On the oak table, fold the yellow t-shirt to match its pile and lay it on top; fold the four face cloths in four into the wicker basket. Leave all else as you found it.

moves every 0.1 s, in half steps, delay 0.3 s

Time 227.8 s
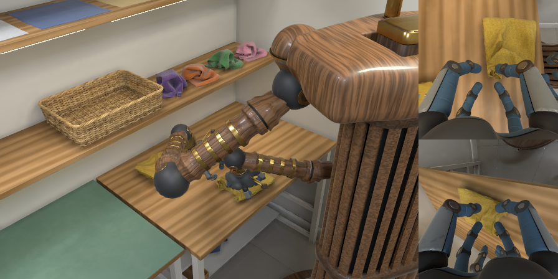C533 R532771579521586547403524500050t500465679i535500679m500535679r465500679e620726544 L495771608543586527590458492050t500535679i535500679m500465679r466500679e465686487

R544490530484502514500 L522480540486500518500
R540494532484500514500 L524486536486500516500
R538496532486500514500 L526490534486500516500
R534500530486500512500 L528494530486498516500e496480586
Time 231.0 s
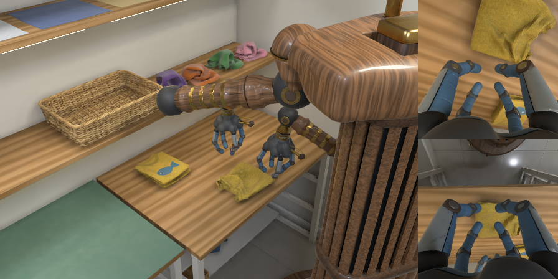C533 R561770601486599506401486498050t500465679i535500679m500535679r465500679e658738554 L514767639501599490530490405050t500535679i535500679m500465679r466500679e462661562

R512508508494500502500 L518508512496580494500e520490538
R510508508494500502500 L520508510496580494500e522492538
R506508510494498502500 L520508510496580494500e522492534
R504510508494498502500 L520510508496580492500e520494530
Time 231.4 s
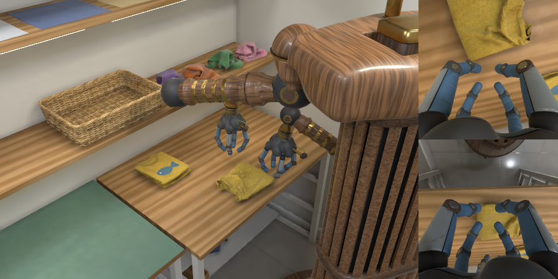C533 R563772603484599502401484499050t500465679i535500679m500535679r465500679e660738554 L518769642499599488468488406050t500535679i535500679m500465679r466500679e466658570

R504510510494500502500 L520512504494582492500e522496532
R504510510496500502500 L520510502494582492500e520496528
R502510512496500502500 L520510504494580492500e522496528
R500512510494500502500 L518512500494580492500e522498528
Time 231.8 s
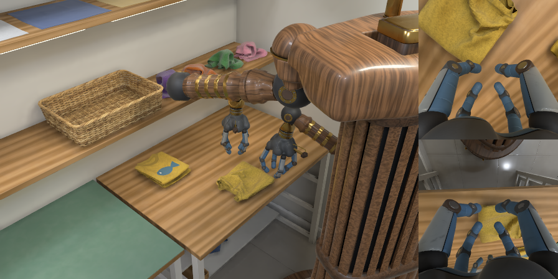C533 R564774605483598497401483499050t500465679i535500679m500535679r465500679e660738555 L522771644496599486419489442050t500535679i535500679m500465679r466500679e470656577

R498512510494500502500 L520512498492580490500e520498524
R498510512496500502500 L518510496492580490500e520498524
R496508510496500502500 L516510494492580490500e520496524
R498508508496500502500 L516512492492580490500
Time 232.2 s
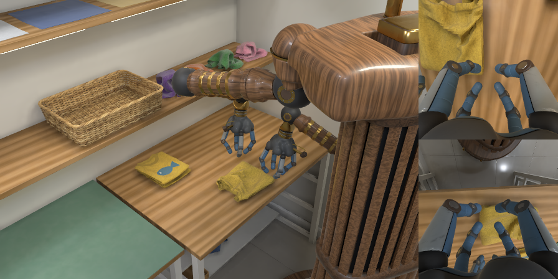C533 R564777608482598493402482499050t500465679i535500679m500535679r465500679e659738556 L525774645493598484400493501050t500535679i535500679m500465679r466500679e474654583

R498508508496500502500 L518512490490578490500
R498510508496500502500 L518512488490578488500
R498508508 L518510488490580488500e518500518
R498506508498500500500 L516510488488580488500e520496520
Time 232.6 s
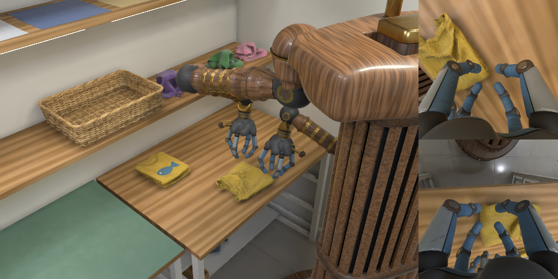C533 R563779610481598490402480500050t500465679i535500679m500535679r465500679e657738556 L529777644491598482419503559050t500535679i535500679m500465679r466500679e478653588

R498506506496500502500 L516512488488578488500e520498520
R498504506 L516512486488572488500e516504514
L510506490492546492500e510502508
R502500500
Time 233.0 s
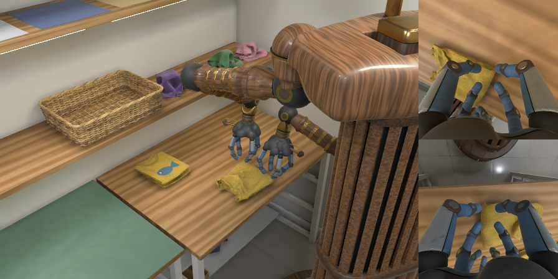C533 R562781612480597487402480500050t500465679i535500679m500535679r465500679e655737557 L532780641488597480469516594050t500535679i535500679m500465679r466500679e482653591

hold
hold
R502504498 L502504498
R502512496 L502512498
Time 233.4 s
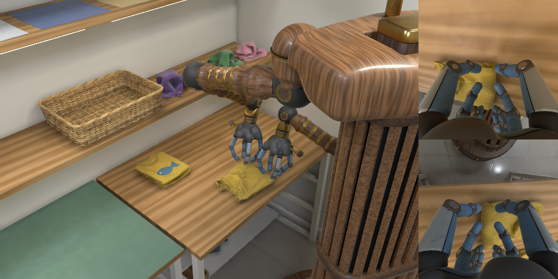C533 R561782613479597486402479501050t500465679i535500679m500535679r465500679e654737558 L533782640487597479497521598050t500535679i535500679m500465679r466500679e484653593

R500518496 L502518496
R500520496 L500520496
R500522496 L498520496
R500522496 L500520496
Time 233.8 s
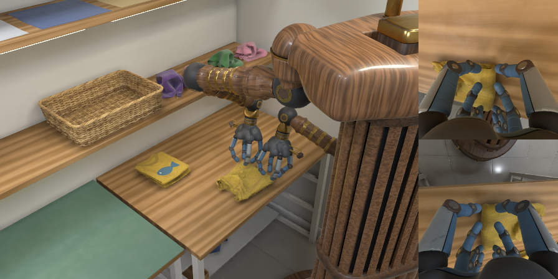C533 R561784612479597486402479501050t500465679i535500679m500535679r465500679e655737557 L533784640487597479496521598050t500535679i535500679m500465679r466500679e484654593

R500518496 L502518496
R502514496 L500514498
L500506498
L502502498
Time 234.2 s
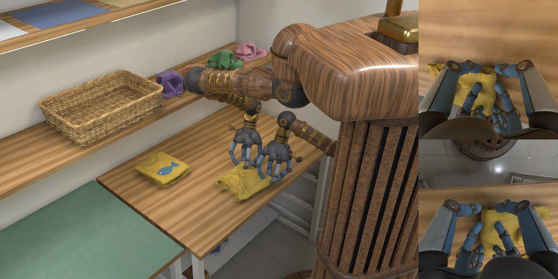C533 R561789612479597486402479501050t500465679i535500679m500535679r465500679e656738557 L533789639487597478496521598050t500535679i535500679m500465679r466500679e485658593

hold
Lt500501501
Rt500502501i498500500m500497500r503500500 Lt500499501i498500500m500502500r503500500
Rt500504500i495500500m500495500r505500500 Lt500497501i496500500m500505500r506500500
Rt500504500r505500500 Lt500496500i496500500
R500502500t500505500i495500500m500495500r506500500 Lt500495500i495500500m500505500r506500500
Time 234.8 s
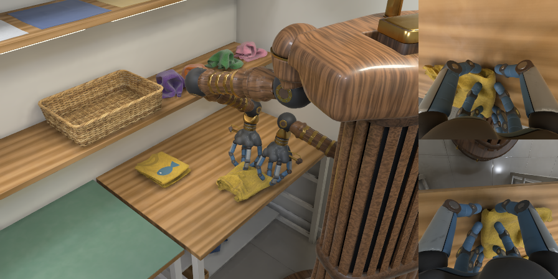C533 R561790611479597486402479501049t500466678i535500679m500535679r465500679e656738557 L533790639487597479496521598049t500534678i535500679m500465679r466500679e485659592

Rt500504500i495500500m500495500r506500500 Lt500496500i495500500m500505500r506500499
Rt500504501i495500500m500495500r506500500 Lt500496500i495500500m500505500r506500499
R502498498t500504501i495500500m500494500r506500500 Lt500496500i495500500m499506500r506500499
Rt500505500i495500500m500494499r507500499 Lt500496501i495500500m499506500r505500500
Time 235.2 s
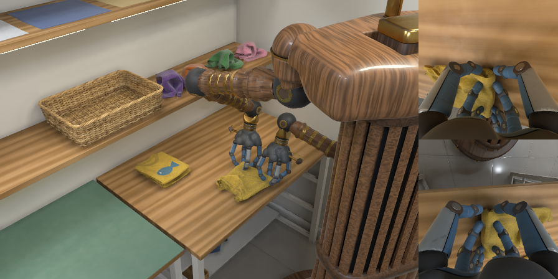C533 R561790611479597486402479501040t500471678i531500679m500530679r470500679e656738557 L533790639487597479496521598041t500529678i531500679m500469679r471500679e485659592

Rt500506500i494500500m500493499r507500499 Lt500496500i495500500m499507499r506500500
Rt500506499i494500499m500493499r507500499 Lt500495500i494500500m500508499r506500500
Rt500506499i494500499m500494499r507500499 Lt500494500i494500500m500508499r507500499
Rt500506500i493500499m500493499r507500499 Li494500500m500508499r508500499
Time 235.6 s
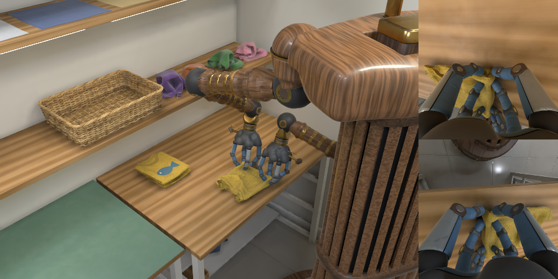C533 R560790611479597486402479501030t500476679i525500679m500525680r476500680e656738557 L533790639487597479496521598031t500524679i526500679m500473680r475500679e485659592

Rm500492499r508500499 Lt500494499i493500499m500509498r509500498
Rt500505500i493500499m500492498r504500498 Lt500494499i493500499m500503498r507500498
Rt500507499i492500499m500497498 Lt500494500i492500499r504500498
Rt500507499i497500498 Lt500495500i493500499
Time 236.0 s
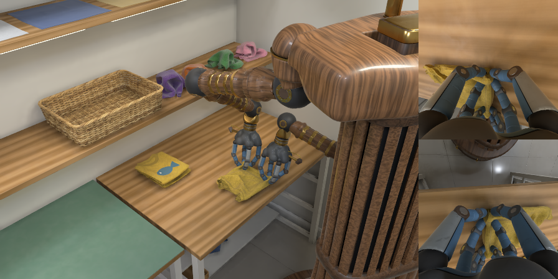C533 R560790611479597486402479501020t500483679i521500680m500522680r480500681e656738557 L533790639487597478496521598022t500518679i521500680m500477681r479500681e485659592

Rt500503498i495500497m501493497r506500497 Lt500494499i492500498
Rt500514491i478499487m501474487r522500488 Lt500492499i495501498
Rt500524483i462499475m501459474r537500475 Lt500495499r505500498
Rt500531477i454499463m501452462r545500464 Lt500486491i478502487m500521489r522500488
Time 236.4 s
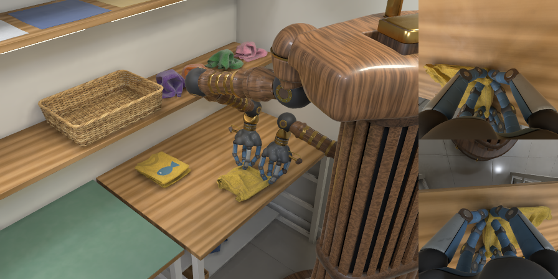C533 R560790611479597486402479501016t500487680i519501681m499523681r480500680e656738557 L533790639487597478496521598017t500514680i516499681m501477680r481500681e485659592

Ri456498465r543501466 Lt500474482i461502473m500538476r538500475
Rt500529478m500454463 Lt500467474i451503460m500547464r547500463
Rr541500466 Lm500545465
Lt500468476r544499464
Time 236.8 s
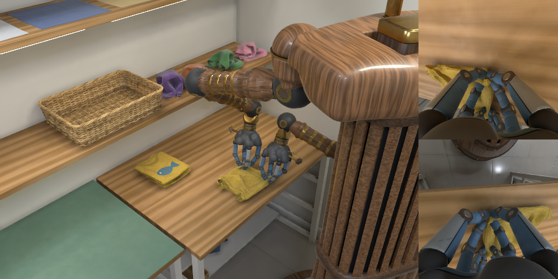C533 R560790611479597486402479501008t500490678i516502679m500518680r486500678e656738557 L533790639487597478496521598013t500511680i515497681m500478680r483500680e485659592

hold
R504502498
L500502500
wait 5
R504502498 L500502500
hold
hold
L498502500
R504502496
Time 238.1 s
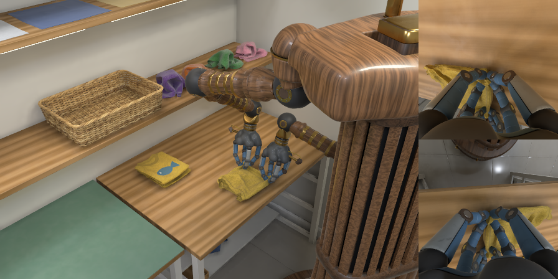C533 R560790612479597486402479501008t500490678i515502679m500518680r487500678e656738557 L533790639487597478496521598008t500509679i514497680m500481679r486501679e486659593

hold
L500502500
R504504498
L500504500
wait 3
R502492496502498496500 L498494498504500498500
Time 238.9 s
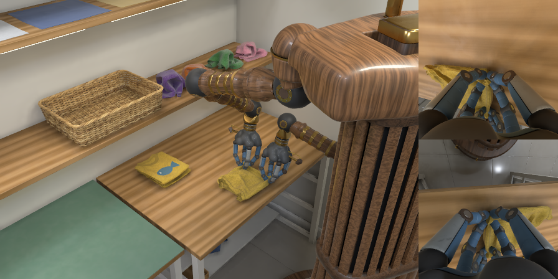C533 R560790611479597487402479501008t500490678i515502679m500518680r487500678e657738557 L533791639487597478496521598008t500509679i514497680m500481679r486501679e486660592

R502482496504498494500 L496484496506500496500
R502476496506498494500 L496476496506498494500e476482484
R502474494508498494500 L496470496506496492500m500543466e474478484
R502470496510498494500 L496468498508496492500e470480478
R502466496510498494500 L496466498508498492500
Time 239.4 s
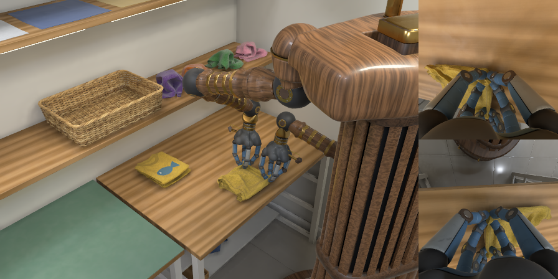C533 R560788611481598488402481499008t500490678i515502679m500517680r487500678e656738557 L533789638490598481496519598008t500509679i514497680m500482679r486501679e483659591

R502464498510496492500 L496464498508496492500
R502464498510496492500 L496464496508494490500
R504462498510496492500 L496462496508494490500
R506460500512494492500 L496460496510494490500
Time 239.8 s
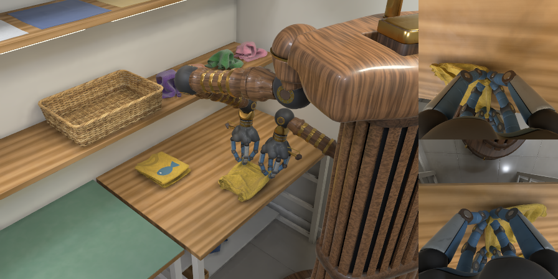C533 R560782611486599495401485496008t500490678i515502679m500517680r487500678e654738557 L532782638496599486495514599008t500509679i514497680m500482679r487501679e477654586

R508460502512492492500e476494494 L498458498510492490500
R508460504512490492500 L498458498510490490500
R510458506514488490500 L500458498512490490500
R514458510514488490500 L500456498512488490500e470482458
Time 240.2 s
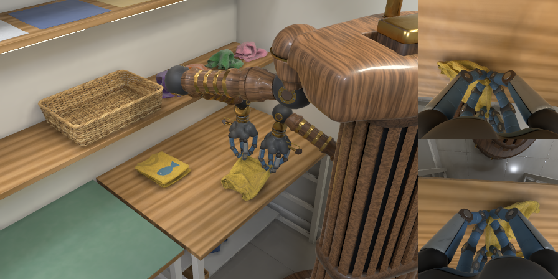C533 R561774612491600503401491491008t500490678i515502679m500517680r487500678e651737557 L531774637504600492491508599008t500509679i514497680m500482678r487501679e469650578

R516458514514486492500 L500456498512484488500
R518458516516484492500 L502458498512482488500
R518458518516482492500e486498492 L504458500514482490500
R520462520514482492500e482498484 L504460500514482492500
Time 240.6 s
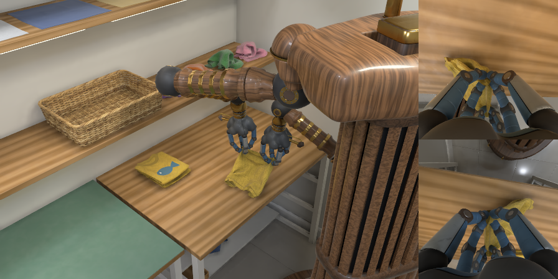C533 R563765614497599512402499482008t500490678i515502679m499517680r487499678e648736556 L531765637512599501483501599008t500509679i514497680m500482678r487501679e462646569

R514476510510488494500m501455464e488498486 L504474500508488494500
R508490502504496498500
hold
Lr542499465
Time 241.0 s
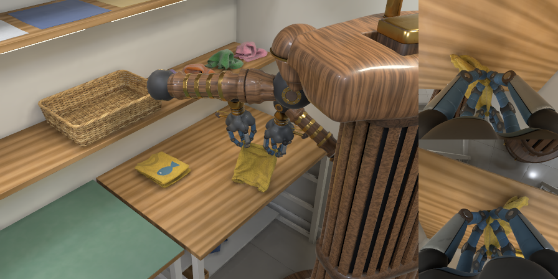C533 R567757619499598522405506470007t500490678i515502678m499517679r487499678e646736554 L532757637519597512471494595008t500509679i514497680m500482678r487501678e456645559

hold
R502500498
R504498500502498500500 L500496498502498500500
R512484508506492498500 L504484498508490498500
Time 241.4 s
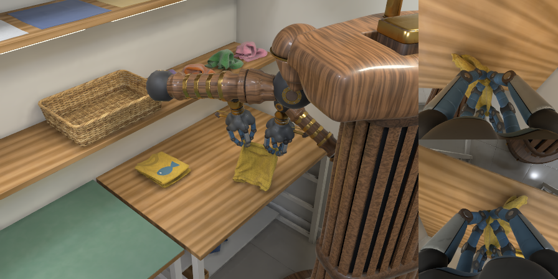C533 R567757619499597523405507469007t500490678i515502678m499517679r487499678e646736553 L532757637519597513470494595008t500509679i514497680m500482678r487501678e456645558

R520470520512484494500 L508468500514482494500
R524464526516478494500 L510462500516478492500
R524464528518476496500 L510464498516478494500
R526466530518476496500 L512466500516476494500
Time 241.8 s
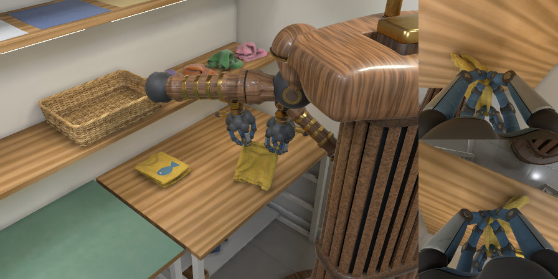C533 R568754621500597526407509465007t500490678i515502678m499517679r487499678e646736553 L533755637520596517465491593008t500509679i514497680m500482678r487501678e455645555

R526466532518476496500 L514466502518476494500
R524468532520476496500 L516468500518476496500
R524470532520478498500 L516470500518478496500
R524472532518478498500 L516470500518478496500
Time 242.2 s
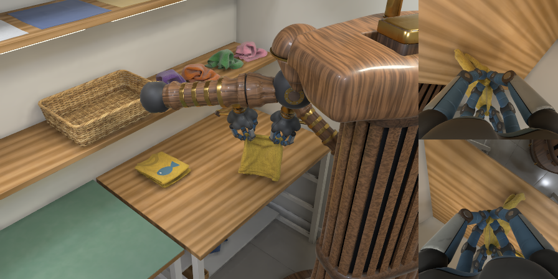C533 R572747628497593538415517451007t500490678i515503678m499517679r487499678e649737554 L535747638521592532449482584007t500509679i514497680m500482678r487501678e452649545

R522472530518478498500 L516472500518478498500
R520474530518478500500 L518474502518480500500
R522476530518480502500 L518476502516480500500
R522476530518480502500 L518478502516480500500
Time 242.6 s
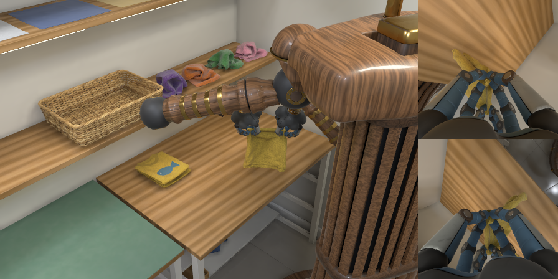C533 R577740635491587549425526439007t500490678i515503678m498517679r487498678e655738555 L538740639517586547435474572007t500509679i514497680m500482678r487501678e452658536

R520478528518480502500 L518480502516480502500
R518480526516482502500 L518480502516482502500
R518482526516484504500 L518480502516484502500
R516482526514484504500 L518482500514484502500
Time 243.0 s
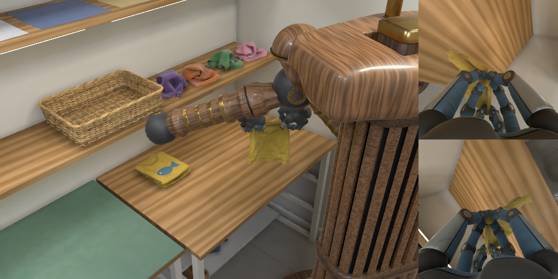C533 R580735642483580557435534432007t500490678i514503678m498517679r487498678e663739555 L541735640509580559426466557007t500509679i513496680m500482678r487501679e455670531

R514482524514484504500 L518484500512484502500
R514484522512486504500 L516486502512486504500
R514486520512488504500 L514488502510486504500
R512486518512488504500 L514488500510488504500
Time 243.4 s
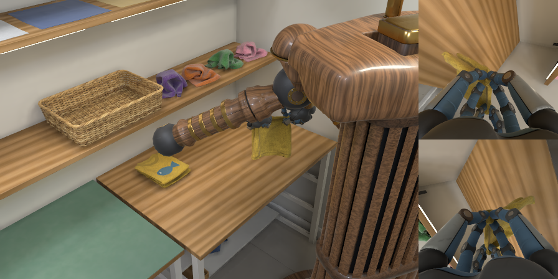C533 R582731648474574562443540428007t500490678i514503678m498517679r487497678e670739555 L544731641501573568420460544007t500509679i513496680m499483678r487501679e461681530

R512488516510488504500 L512488500510490504500
L508492500506494502500
R506496502 Lm501542467
L502498498500498500500
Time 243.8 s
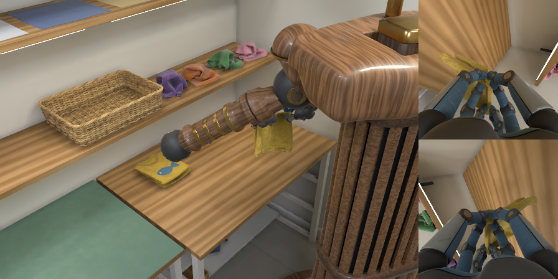C533 R584728652466568565449545427007t500490678i514503678m497517679r487497678e676739554 L547728642492567573417455533007t500509679i513496680m499483678r487501679e466689532

hold
hold
hold
B500502503
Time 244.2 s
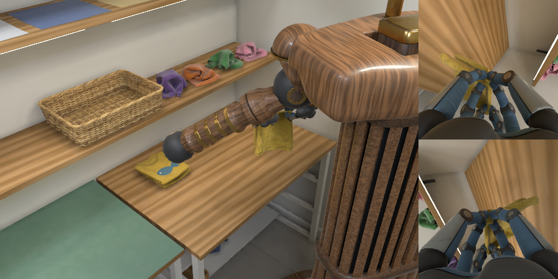C533 R584728653464567565450546426007t500490678i514503678m497517679r487497678e678739554 L547728642491566574416454530007t500509679i513496680m499483678r487501679e468691533

B499507512
B498514527
B497521542
B497527554
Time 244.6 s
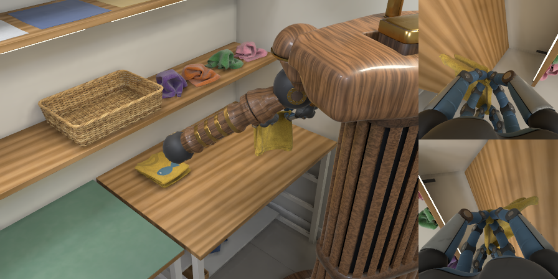C533 R583728653464567565451546426007t500490678i514503678m497517679r487497678e678739554 L546727641490566574416454530007t500509679i513496680m499483678r487501679e467691533

B496532562
L496500496 B495536568
R502498498 B494536570
B494535569
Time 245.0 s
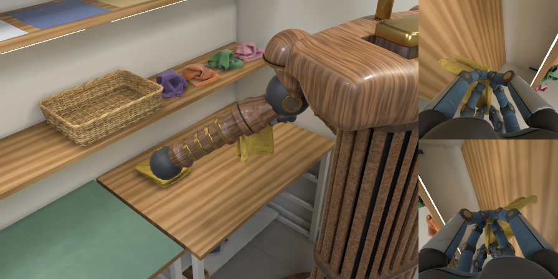C533 R555728642455567559461545420007t500490678i514504678m497517679r487497678e665739557 L520727625479566572413454518007t500509679i513496680m499483678r487501679e458691511

B495532565
B496528557
B497523545
B498516532
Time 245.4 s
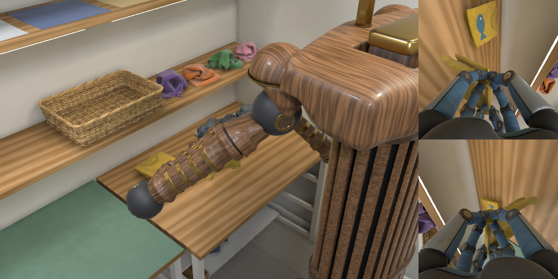C533 R514728617444567549479546414007t500490678i514504678m497517679r487497678e640739558 L484728593465566566411454499007t500509679i513496680m499483678r487501679e448691469

B499508517
hold
hold
hold
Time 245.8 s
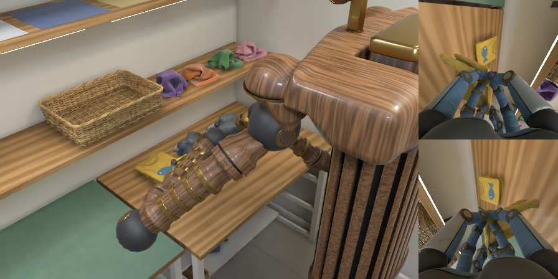C533 R494728599438567542490546412007t500490678i514504678m496517679r487497678e624739555 L467728571457566562412454488007t500509679i513496680m499483678r487501679e447691440

hold
hold
hold
hold
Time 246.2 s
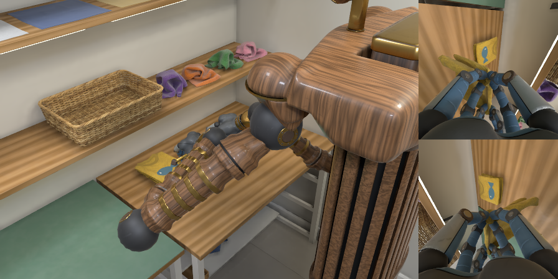C533 R495728600438567541490546412007t500490678i514504678m496517679r487497678e624739555 L467728572457566561412454488007t500509679i513496680m499483678r487501679e447691439

hold
hold
R504498500
hold
